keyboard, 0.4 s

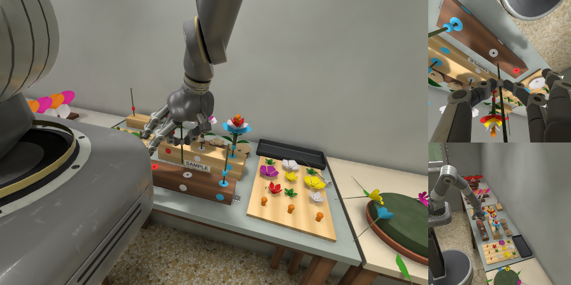R -68 284 514, -20 94 29, -91 -7 -41, 10, tips 0 -17 175, 30 95 176, 0 16 177, -30 95 176. Base. Camera 451, 4 49 87, 100 -8 0

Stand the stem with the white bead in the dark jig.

> d16 f18 s8 x10
